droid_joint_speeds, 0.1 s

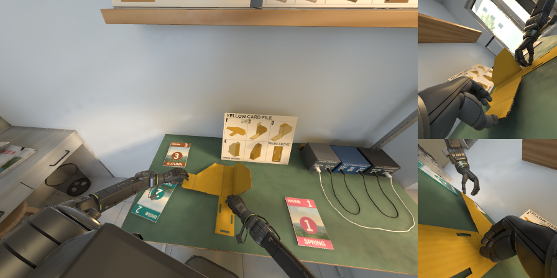R joints 14 25 -63 85 -5 -4 30, 412 40 17, 31 40 -86, 53 68 50, 3, tips 12 33 104, 18 48 105, 3 49 105, -10 49 102, -23 51 92. L joints -6 52 -25 80 -28 38 61, 424 292 59, 38 -42 -82, -55 61 -57, 26, tips 11 -19 104, 18 -57 105, 3 -58 105, -10 -58 102, -23 -60 92. Torso joints 840. Base. Head 22 44. Camera 126 33 734, 66 27 -70, 37 -93 0

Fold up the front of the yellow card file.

[0.00, 0.00, 0.00, 0.00, 0.00, 0.00, 0.00, 0.62, 0.000, 0.000, 0.000, 0.000, 0.000, 0.000, 0.000, 0.000, 0.000, 0.000, 0.000, 0.000, 0.000, 0.000, 0.000, -0.05, 0.04, 0.02, 0.08, 0.02, -0.04, 0.01, 0.89, 0.000, 0.000, 0.000, 0.000, 0.000, 0.000, 0.000, 0.000, 0.000, 0.000, 0.000, 0.000, 0.000, 0.000, 0.000, -0.001, 0.000, 0.000, 0.00, 0.00, 0.00]
